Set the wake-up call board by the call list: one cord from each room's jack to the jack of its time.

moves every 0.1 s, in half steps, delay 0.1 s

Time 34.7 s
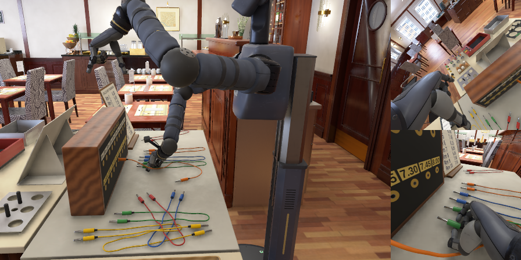C518 R445662578449586496492500600011t518528606i518565607m506544574r490540566l479539559e489570610 L432531488500600500600500496072t515512623i516395624m506457574r490460566l478461560e495522428

hold
Rt500503500i501495500
hold
Ri501495500
Rt500501499i500497499
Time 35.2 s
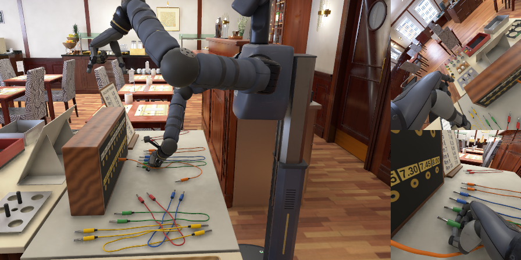C518 R445662578449586496492500600004t518533606i518560608m506544574r490540566l479539559e489570610 L432531488500600500600500496072t515512623i516395624m506457574r490460566l478461560e495522428

Rt501509495i502490494m500500497r500500497l500500498
Rt501517491i503484490
Rt502518490i503483489m501500497r500500497l500500497
Ri503484490m501500497r500500497
Rm500500497r500500497l501501498
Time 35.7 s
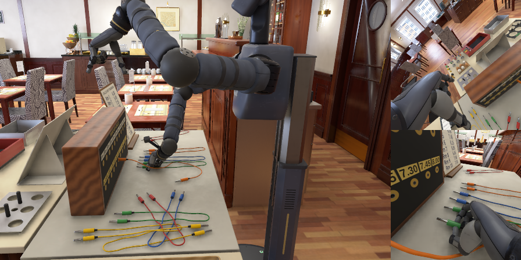C518 R445662578449586496492500600001t518534605i519557607m506544571r490540563l479539557e489570610 L432531488500600500600500496072t515512623i516395624m506457574r490460566l478461560e495522428

Rt502517491m500500497r500500497l501501498
Rm500500497r500500497l501501498
hold
R500490500m500500497r500501497l500500498
R501470501
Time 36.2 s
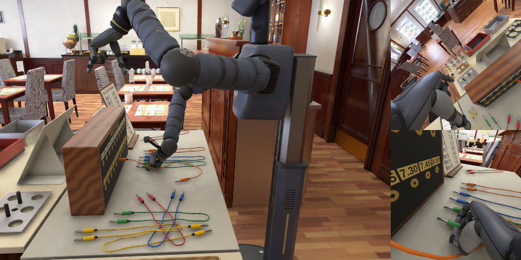C518 R445662578449586496492500600001t518535605i519557607m507544566r490540559l479541554e489570610 L432531488500600500600500496072t515512623i516395624m506457574r490460566l478461560e495522428

R500446500497500500500t501513493i503487493m500500497r500501498l500500498
R500428500493500498500t501509496i502491496r500501498l500501498
R499424499484500498500m500501498
R497436494475500497500t501510495i502489494r499501499
R496454487466502497500t501512494i502487493r499502499
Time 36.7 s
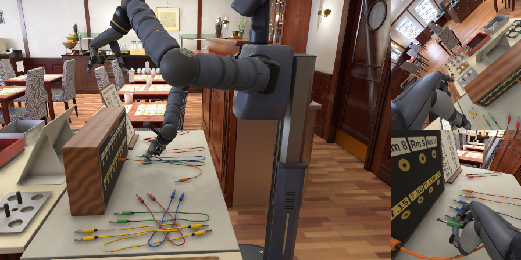C518 R445647577449586490492506599001t518535606i519558608m507544563r490541556l478541551e487560618 L432531488500600500600500496072t515512623i516395624m506457574r490460566l478461560e495522428

R495472486463502497500i502488493
R496482487463500497500t501508497i502491496
R497484486463498497500
R497484486463500497500t502509496i502490495
R494486489463500497500
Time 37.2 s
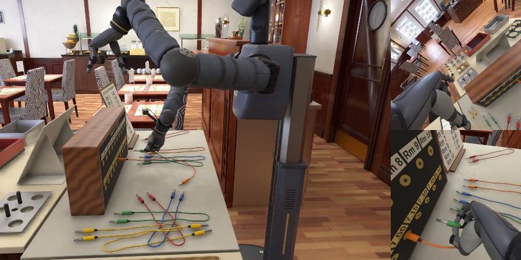C518 R444638572452578459493543590002t517534606i519557608m507545562r490543556l478542551e491555632 L432531488500600500600500496072t515512623i516395624m506457574r490460566l478461560e495522428

R483500488466500497500t502511494i502489493
R468518490470500495500t502513493i502487492
R462528492477498497500t502511494i501489493
R465528495486498500500t502513493i499488492
R476520498493500501500t502515492i501486491
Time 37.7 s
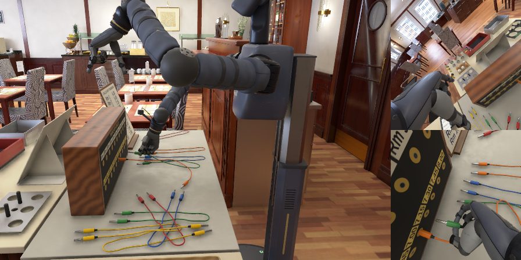C518 R437641569455566440495565575001t517534606i521557608m507545562r490543556l478542551e495557639 L432531488500600500600500496072t515512623i516395624m506457574r490460566l478461560e495522428

R492508500t503517491i500485491
Rt504516491i498486492
R500498500t504511494i500490495m500501499l500501499
Rt503508496i501493497
hold
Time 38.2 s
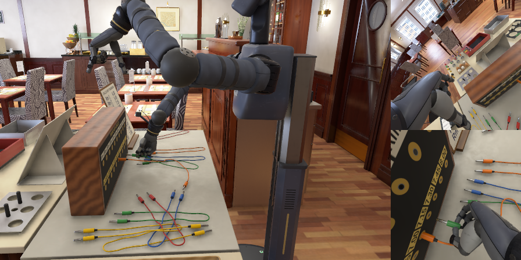C518 R435643568454564439495567574002t517534606i518557608m507545562r490543555l478542550e495558638 L432531488500600500600500496072t515512623i516395624m506457574r490460566l478461560e495522428

Rm500500501
Rl500499501
R497500500
R486502500
R479502498e490494487
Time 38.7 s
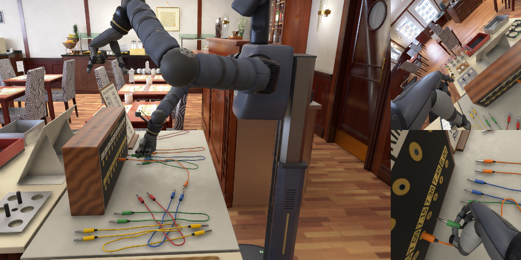C518 R435643568454564439495567574002t518534606i518557608m507546563r490543555l478542551e495558637 L432531488500600500600500496072t515512623i516395624m506457574r490460566l478461560e495522428

R480502500
R483500500
R486498500
R487498501
R489498500
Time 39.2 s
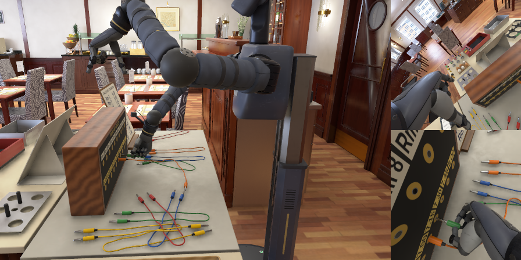C518 R429643568454564439495567574002t518534606i518557608m507546563r490543555l477542551e493558635 L432531488500600500600500496072t515512623i516395624m506457574r490460566l478461560e495522428

R489496500
R490494501
R493496501
hold
hold
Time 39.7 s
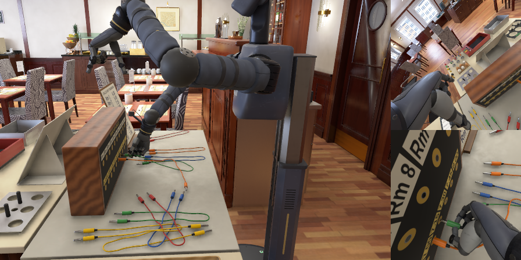C518 R427642568454564439495567574002t518534606i518557608m507546563r490543555l477542551e492557634 L432531488500600500600500496072t515512623i516395624m506457574r490460566l478461560e495522428

R490498498
R482496498
R480490500500500500500t501510495i502491494l501500500
R482488498t501511494i502489493
R482494496t502513493i503487492
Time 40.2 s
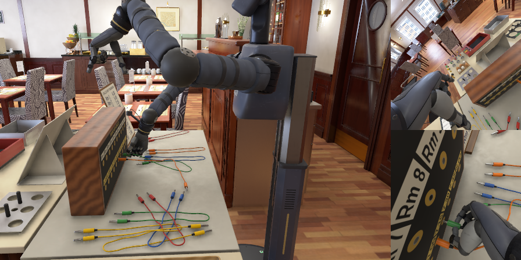C518 R425642568455565439495567574002t518534606i518558608m507546563r490543555l478542551e492557633 L432531488500600500600500496072t515512623i516395624m506457574r490460566l478461560e495522428

R482496493t502514492i503485491
R482500493t503515492i503483490
R480504494t504517491i504482489
R479506498
R477504503
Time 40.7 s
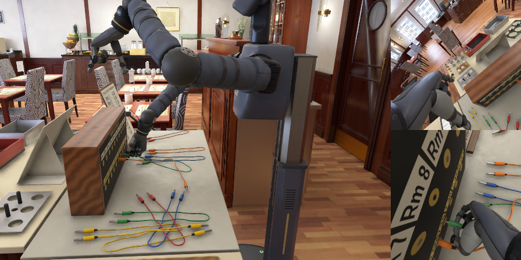C518 R423642568454565439495567574001t516536605i519558608m507546563r490543555l478542551e491558631 L433530489500600500600500496072t515512623i516395624m506457574r490460566l478461560e495522428

R476502507t504516492
R473500510
R472494508
R473492507
R477496503
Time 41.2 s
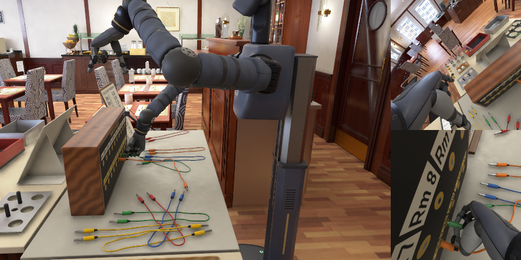C518 R421642568455565439495567574001t514535605i518558608m507546563r490543555l478542551e491558630 L433531488500600500600500496072t515512623i516395624m506457574r490460566l478461560e495522428

R484498498
R499498499
R508498500
R508498500
hold
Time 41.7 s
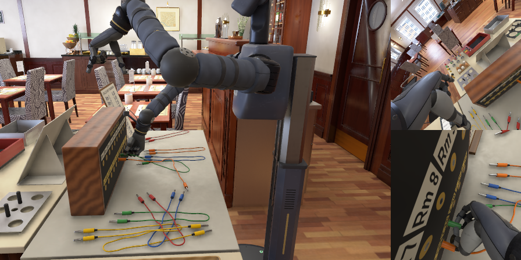C518 R421642568454564439495567574001t516535605i518557608m507546563r490543555l478542551e491558631 L432531488500600500600500496072t515512623i516395624m506457574r490460566l478461560e495522428

Rt503516491i504484489
Ri504483489
R506500500t502513493i503486492 L504502501t500496501i500504501
Rt501505498i501495498 L510516502506502500500t500488501i500511501
Rt500499500i500501500 L520532500508502500500t500489501i500512501
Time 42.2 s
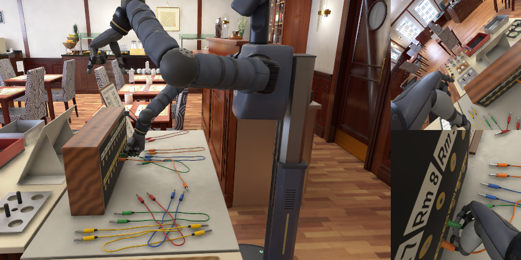C518 R421642568454564439495567574001t516535606i518558608m507546563r490543555l478542551e491557631 L432531488500600500600500496071t515512623i516396624m506457574r490460566l478461560e495522428

Rt500498501i500502500 L531550500510502499500t500488499i500514495
R507498502t500496500i500503499 L538566502511502500500t500490494i500513488
R517490509t500496500i500503499 L545582503511502500500t500488487i501513483
R528480517t500494500i499507499m500499505r500498504l501498504 L549592505510502499500t501488484i501510487
R542470523t500497500i499505500m500498507l500499503 L551594506511504497500t501490488i501510494
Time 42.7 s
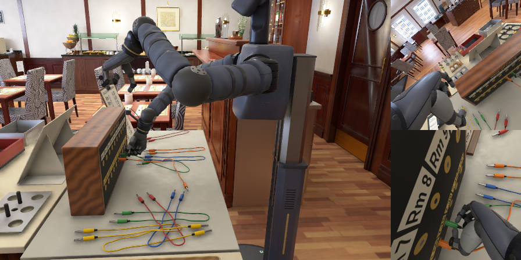C518 R423641569454564439495567574007t516531606i518561608m507546563r490543555l478542551e492557633 L440547490500600510600501494039t516492619i516419614m506457574r490460566l478461560e503532419

R553462529t501499500m500498507r500498507l501498506e525468554 L551594506513504499500t501487494i501510499
R565460540m500500506 L552594505513502499500t500490498e557526467
R570464552m500500505r500500504l500500503 L552594505511502497500t501490499i501505500
R567474566500498497500r500500502l500500502 L552594505511504497500t500501499i500502499
R563486579r500500502 L551596506511504500500t500498498i501507497m500500498r500500498l501500498
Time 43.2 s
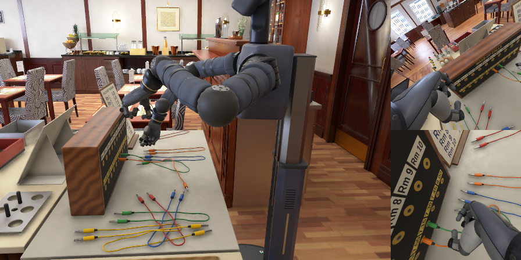C518 R440630581454565439495567574012t517528606i517566608m507544573r490541563l478540557e501549648 L456576492502598521600500490014t517474607i518432608m506457574r490460566l478461560e518541410

R558492583 L551596506511502500500t500501500i500502500m500500501r500500501l501500500
R558492583r500500502l501500501 L551594506513502499500t501498500m500500501r500500501
R557492581500498497500r500499501 L549594505513502499500t500498500i500501501m500500501r500500501
R554492579 L551596504510502499500t500491497i501508497m500500497r500499498l500500498
R547494569 L551596504510502499500t500498500i500499500m500499500r500499500l500500499
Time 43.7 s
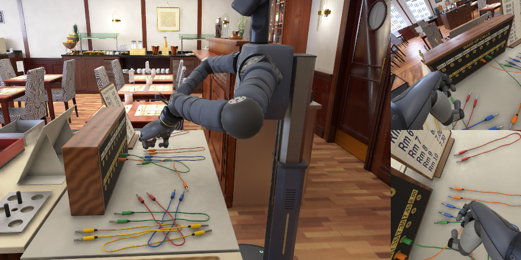C518 R457628604456566438495567574011t517528606i517566608m507543574r490540566l479539559e522544667 L470603494504595532599500488011t517473606i518436607m506457574r490460566l479461560e531547405

R542494557 L549594505513504499500m500500501l500500501
R532494541499498499500 L548596503513504499500i499495502r500500501l500500501
R522496529 L548596503511502497500e511528503
R510498516e517492506 L548596506511502497500
R503498506e500490500 L542594509510502499500
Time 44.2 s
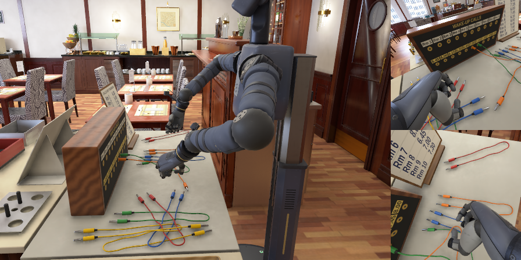C518 R466626616457565438495567574011t517528606i517566608m507543574r490540566l479539559e539541674 L484629496506590543599500485011t517471606i518435608m506457575r490459566l478461560e537553405

Re496494499 L534586509510502499500
L525574509510502499500
L517556509507502499500
R500500500 L508540509506502500500
L503522506
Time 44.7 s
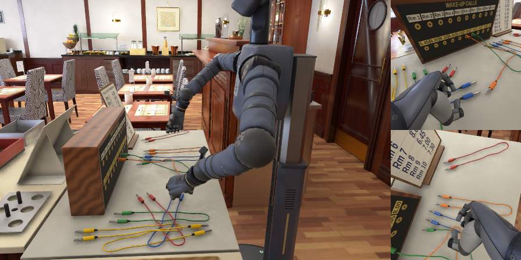C518 R466626616457565438495567574011t517528606i517566608m507543574r490540566l479539559e539539674 L492650499509586550599500483011t517471606i517435608m506457575r490459566l478461560e541566408

hold
hold
hold
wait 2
L501504516
L502510531
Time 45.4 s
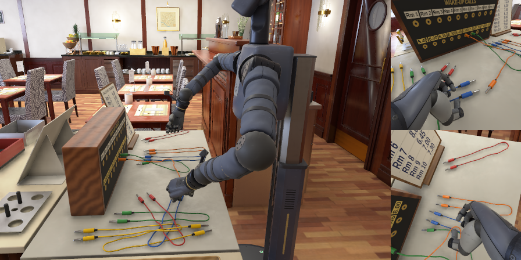C518 R466626616457565438495567574011t517528606i517566608m507543574r490540566l479539559e539539674 L492651499509586551598500483011t517471606i517435608m506457575r490459566l478461560e541568409

L504516535
L504520533
L503526520
L501530507
L501528501
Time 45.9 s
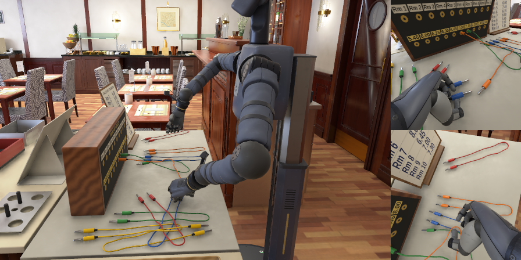C518 R466626616457565438495567574011t517528606i517566608m507543574r490540566l479539559e539539674 L493657507509586551598500483011t517471606i517435608m506457575r490459566l478461560e540576414

L499524499
L500518500
L500512500
L500506500
hold
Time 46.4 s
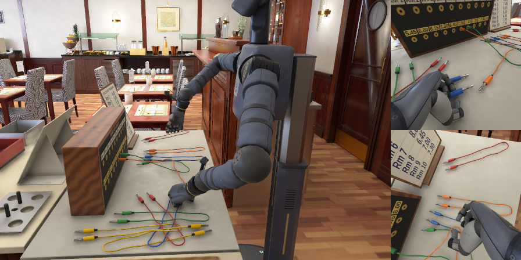C518 R466626616457565438495567574011t517528606i517566608m507543574r490540566l479539559e539539674 L493662507509586551598500483011t518471606i518435608m506457574r490459566l478461560e541580416

hold
hold
Lt500495500i501505500
hold
hold
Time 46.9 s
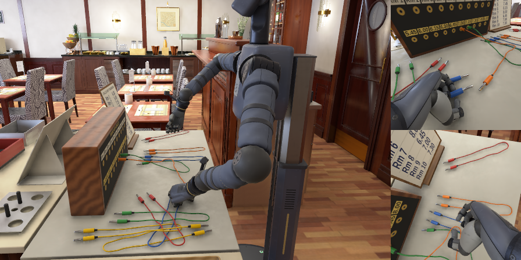C518 R466626616457565438495567574011t517528606i517566608m507543574r490540566l479539559e539539674 L493662507509586551598500483008t518469606i518437608m506457574r490459566l478461560e541580416

Li500499500
hold
Lt499498500
Lt499498500
L500504500t499497500i499499500
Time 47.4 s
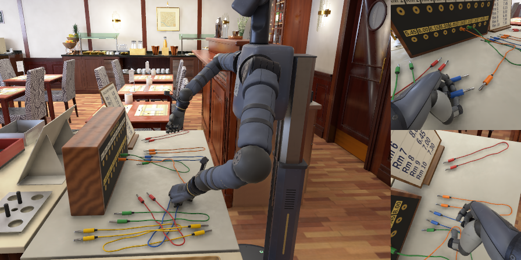C518 R466626616457565438495567574011t517528606i517566608m507543574r490540566l479539559e539539674 L493662507509586551598500483004t518466606i518437608m506457574r490459566l478461560e541580416

hold
Lt500502500i500501500
Lt500496497i501507497m500500499r500500499l500500499
Lt501489494i502513494m500500497r500500497l501500497
Lt502484491i503516491m500500497
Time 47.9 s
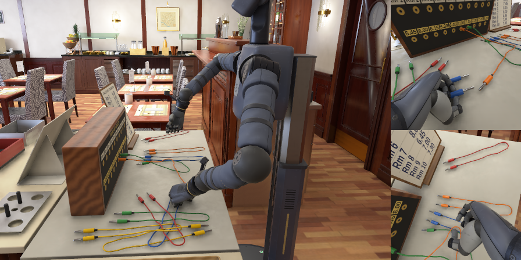C518 R466626616457565438495567574011t517528606i517566608m507543574r490540566l479539559e539539674 L493662507509586551598500483001t518464605i518439607m506457573r490459565l478461559e541580416

Lm500500497r500500497l501499497
Lt502484491i503514492m500500497r500500497l501499497
Lt502487493i501513493m500500497
Lt501486492i501515492m500500497r500500497l500500498
Lt502485492i503515492m500500497r500500497l500500498
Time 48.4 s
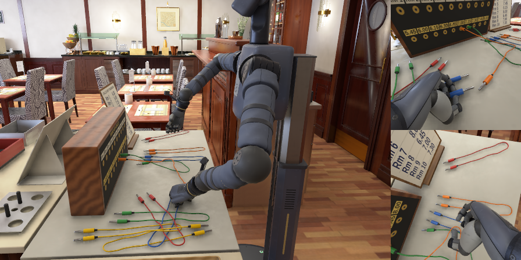C518 R466626616457565438495567574011t517528606i517566608m507543574r490540566l479539559e539539674 L493662507509586551598500483000t518462605i521440607m506457568r490460561l479460555e541580416

Lt501486493i499514493m500500497l500500498
Lt502485491i500516491m500500497r500499497l500499498
Lt502484491m500499498
Ll500499499
Lm500499499r500499499l500499499
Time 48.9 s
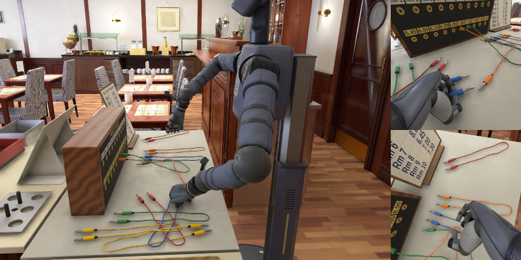C518 R466626616457565438495567574011t517528606i517566608m507543574r490540566l479539559e539539674 L493662507509586551598500483000t518462605i519440607m506456564r490459557l478459552e541580416

L500498500499498499500
L500480500e490484493
L499456501500496497500t501486492i502514492m500499499r499499499e486472486
L499434501500488494500t501491495i501510495e490466481
L497426503499482493500t501493497i501508496e492470483
